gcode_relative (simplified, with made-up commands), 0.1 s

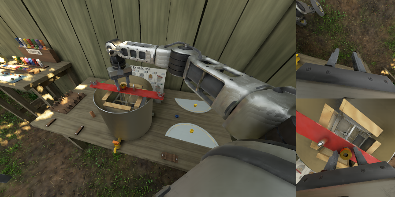R 583 -128 324, 0 0 -100, -4 100 0, 48. L 426 422 199, -1 0 -100, 59 81 0, 40. Base. Head -28 44. Camera 114 -39 670, 63 -34 -70, -47 -88 0

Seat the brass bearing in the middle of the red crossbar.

T1 G91 G1 X0.0 Y0.0 Z3.6
